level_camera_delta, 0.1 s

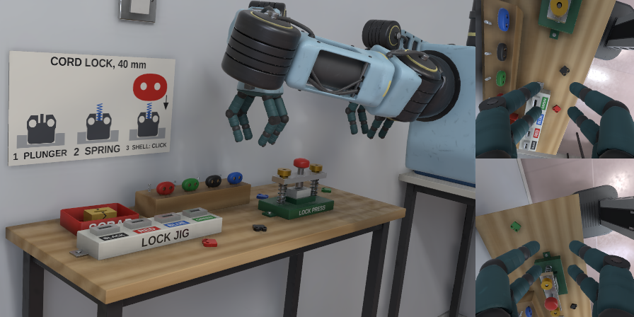R 323 179 1380, -1 100 0, 56 1 -83, 36, tips 19 -26 131, 19 26 131, -19 25 132, -19 -26 132. L 50 178 1138, 0 100 0, 85 0 -52, 35, tips 19 26 131, 19 -26 131, -19 -25 132, -19 26 132. Base. Camera 360, 2 19 98, 100 -9 0

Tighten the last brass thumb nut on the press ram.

R507500503500500499501t500500500i500500500m500500500r500500500 L500500500500500500501t500500500i500500500m500501500r500500500 B500500500
